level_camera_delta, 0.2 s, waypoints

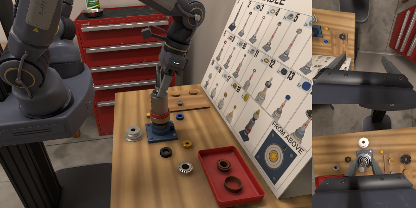R -4 318 611, -36 93 -5, -13 0 99, 41. L -27 140 1022, 0 100 0, -14 0 99, 110. Base. Camera 481, -3 52 86, 100 5 0

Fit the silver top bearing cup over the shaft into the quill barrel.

R500501500500500500513 L500500500 B500500500
